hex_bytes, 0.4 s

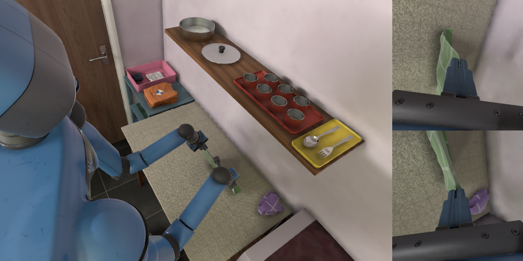R 235 938 531, 38 83 40, 73 -54 43, 2. L 112 938 720, 45 84 30, 71 -54 46, 2. Base. Camera 1147, 5 75 66, 100 -7 0

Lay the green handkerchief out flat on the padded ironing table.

7DC54D82A7947F480BFDB80254F82D78C80D807F36800800800
